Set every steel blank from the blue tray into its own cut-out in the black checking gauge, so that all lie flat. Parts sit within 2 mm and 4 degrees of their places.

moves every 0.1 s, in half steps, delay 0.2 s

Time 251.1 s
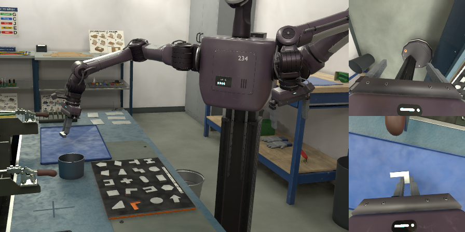C515 R384642685479597486444500583015e464548720 L601589574517596520408523468110e657496583

R563498410500504500500e495506496
R562498409498504499500e487506491
R562498409e479508482
R560498410500502500500e472506477
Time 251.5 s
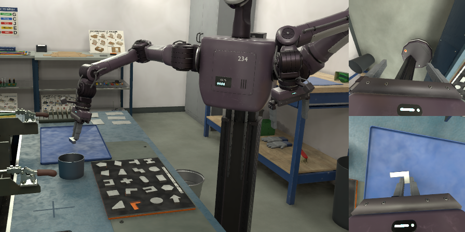C515 R399642666479597487446499584015e466550721 L600589574517596520408523468110e657497583

R560498410500504500500e465506470
R560498408498504499500
R560498410
R560498410500502500500
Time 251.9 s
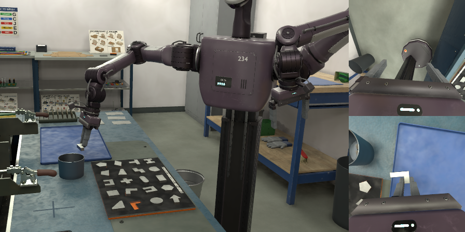C515 R414642643479597487448500586015e457551714 L600589574517596520408523468110e657497583

R560498410500504500500
R560498410500504500500
R560498410
R560496408497504500500
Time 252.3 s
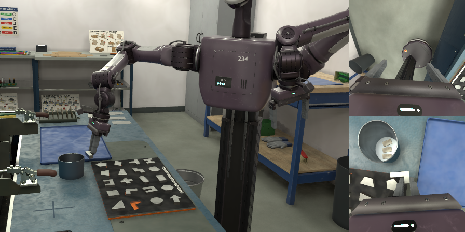C515 R426642625479597488450500587015e449550703 L600589574517596520408523468110e657497583

R560496408
R560496410500504500500
R560498410e478486370
R562498409500504500500
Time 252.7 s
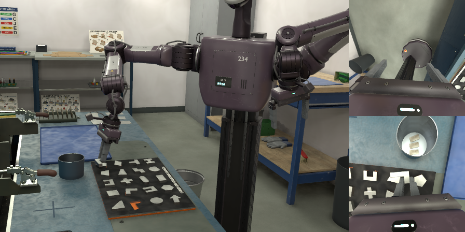C515 R440642602478597488452500588015e438549674 L600589574517596520408523468110e657497583

R559494409
R560496410500502500500
R560498410498504499500
R560498410497504500500
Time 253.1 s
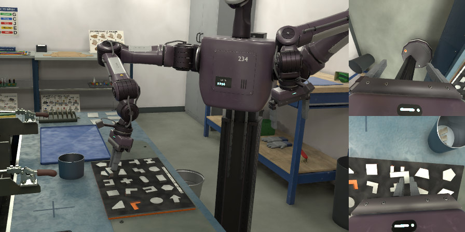C515 R454642582478597489455500589015e438547647 L601589574517596520408523468110e658497583

R560498410499504502500
R559500412
R558504414498502499500e559494402 Le497500498
R549510427498502499500e557486415
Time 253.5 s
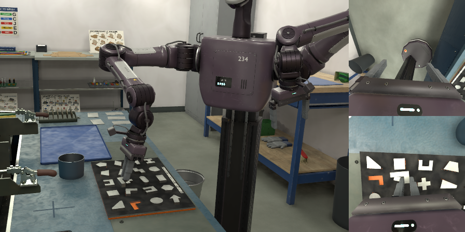C515 R465642565477597490457500590015e444548629 L601589574517596520408523468110e658497583

R537514443497502500500
R520518470
R507518490
R500512500
